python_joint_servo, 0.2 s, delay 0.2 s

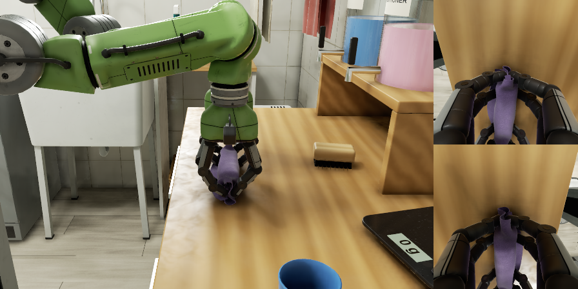R joints -14 -10 52 58 137 124 -30, 486 -94 18, 1 0 -100, -100 -3 -1, 1, tips 19 -10 143, 18 7 142, -18 21 146, -18 -23 146. L joints -22 2 33 69 133 130 -23, 487 36 19, 0 -1 -100, 100 3 0, 1, tips 18 11 142, 18 -6 140, -18 -20 145, -18 24 146. Torso joints 813. Base. Camera 477 -707 338, -2 93 -37, 100 2 1
right.servo_j([-0.250, -0.174, 0.902, 1.020, 2.384, 2.164, -0.532])
right.gripper.move(0.001)
right.move_thumb(0.019, -0.010, 0.143)
right.move_index(0.018, 0.007, 0.142)
right.move_middle(-0.018, 0.021, 0.146)
right.move_ring(-0.018, -0.023, 0.146)
left.servo_j([-0.377, 0.027, 0.576, 1.208, 2.327, 2.266, -0.410])
left.gripper.move(0.001)
left.move_thumb(0.018, 0.011, 0.142)
left.move_index(0.018, -0.006, 0.140)
left.move_middle(-0.018, -0.020, 0.145)
left.move_ring(-0.018, 0.024, 0.146)
torso.move(0.813)
base.move(0.000, 0.000, 0.000)

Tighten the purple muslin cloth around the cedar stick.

right.servo_j([-0.251, -0.172, 0.904, 1.013, 2.378, 2.172, -0.537])
right.gripper.move(0.012)
right.move_thumb(0.019, -0.015, 0.145)
right.move_index(0.018, 0.014, 0.145)
right.move_middle(-0.018, 0.013, 0.145)
right.move_ring(-0.018, -0.015, 0.145)
left.servo_j([-0.382, 0.024, 0.578, 1.207, 2.320, 2.271, -0.412])
left.gripper.move(0.010)
left.move_thumb(0.018, 0.015, 0.145)
left.move_index(0.018, -0.013, 0.145)
left.move_middle(-0.018, -0.011, 0.144)
left.move_ring(-0.018, 0.012, 0.144)
